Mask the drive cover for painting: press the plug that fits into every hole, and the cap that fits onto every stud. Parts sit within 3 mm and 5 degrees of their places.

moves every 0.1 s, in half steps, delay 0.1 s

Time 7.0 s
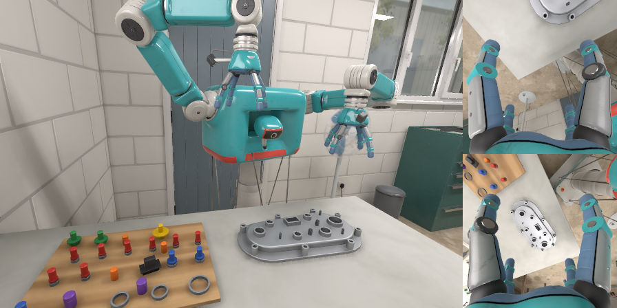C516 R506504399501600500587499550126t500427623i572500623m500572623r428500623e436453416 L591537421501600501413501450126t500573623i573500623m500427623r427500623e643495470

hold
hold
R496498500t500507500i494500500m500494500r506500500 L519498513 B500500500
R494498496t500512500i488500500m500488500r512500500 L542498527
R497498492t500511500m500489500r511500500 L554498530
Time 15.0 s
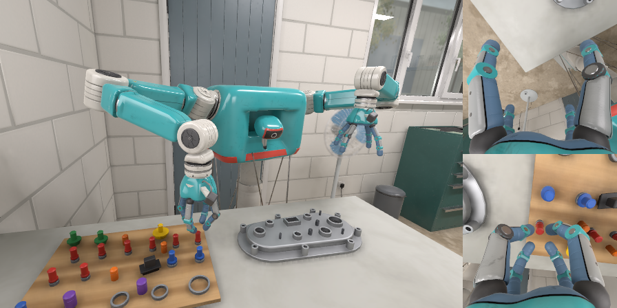C516 R483574368501600499406501534026t500480623i520500623m500520623r480500623e419500397 L602537427500600501413501450126t500573623i573500623m500427623r427500623e652495479

R498520502500500498500i495500500m500495500r505500500
R500516500t500505500m500495500r505500500
R500510500t500505500i495500500m500495500r505500500
R500506502t500505500i495500500m500495500r505500500
Rt500505500i495500500m500495500r505500500
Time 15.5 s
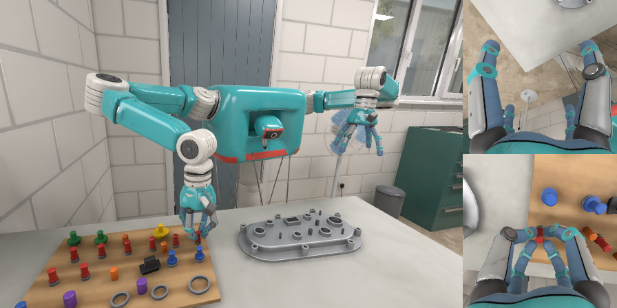C516 R483578368502600500406502534013t500487623i514500623m500514623r486500623e419502397 L602537427500600501413501450126t500573623i573500623m500427623r427500623e652495479

Rt500505500i495500500m500494500r506500500
Rt500503500i495500500m500498500r506500500
Rt500501499i498500499m500497499r503500499
R498486500t500509494i487500492m500485491r514500491
R500472500t500517489i476500483m500474482r525500482
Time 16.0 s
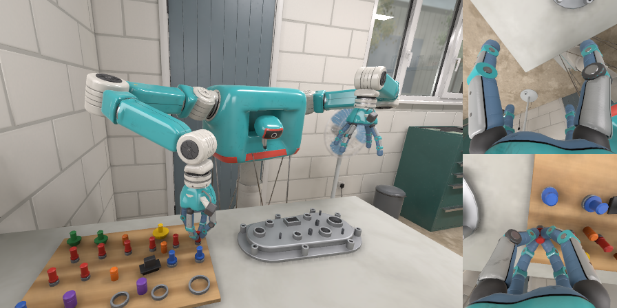C516 R483578368502600500406502534008t500490623i510500623m500512624r489500624e419501397 L602537427500600501413501450126t500573623i573500623m500427623r427500623e652495479

R506450500t500522485i470500476m500468475r531500475
R514436499500502500500t500520486i471500477m500469476r530500476
R526434496500508500500i472500478
R543442493500512500500
R563460488500514500500t500519487i473500479e546498465
